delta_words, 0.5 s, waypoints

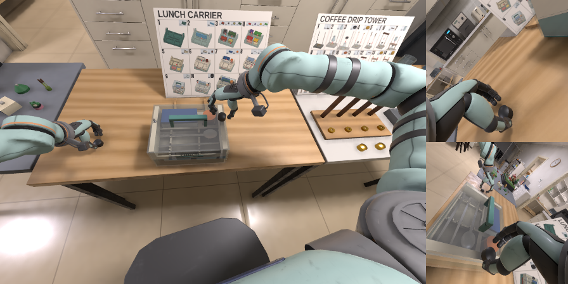R 50 372 320, 0 100 0, -92 0 40, 36, tips 12 15 104, 18 64 105, 3 63 105. L -365 484 278, 0 100 0, 8 0 -100, 37, tips 13 -15 105, 17 -64 105, 3 -64 105. Base. Camera 509, 5 86 50, 100 -6 0

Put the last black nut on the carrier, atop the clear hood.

R down 10 close 1t500500500i500500500m500500500 L down 12 tipaway 0 close 18t500490500i500508500m500510500 B500500500
